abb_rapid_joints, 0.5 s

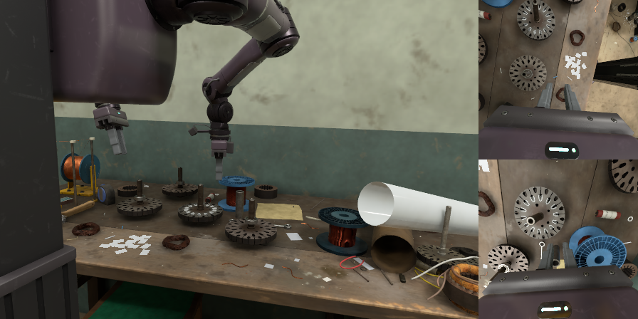R joints 91 6 -117 69 -65 10 -138, 534 -29 898, 0 0 -100, 92 39 0, 18. L joints 69 75 -77 129 -74 5 71, 341 203 987, -6 -33 -94, -95 -28 16, 24. Torso joints 803. Base. Camera -345 -435 1123, 92 35 -17, 36 -93 3
T_ROB_R: MoveAbsJ [90.9,6.0,-117.1,69.0,-64.8,9.7,-137.7], vmax, fine, tool0;
T_ROB_R: g_MoveTo 17.9;
T_ROB_L: MoveAbsJ [68.7,74.7,-76.8,128.9,-74.5,5.3,71.0], vmax, fine, tool0;
T_ROB_L: g_MoveTo 24.0;
Set_torso [802.6];
Set_base [0.0,0.0,0.0];

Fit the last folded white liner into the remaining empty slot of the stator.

T_ROB_R: MoveAbsJ [94.2,1.6,-113.0,71.5,-69.6,10.8,-131.7], vmax, fine, tool0;
T_ROB_L: MoveAbsJ [68.7,74.5,-76.8,128.8,-74.6,5.2,71.2], vmax, fine, tool0;
Set_base [0.0,0.1,0.0];
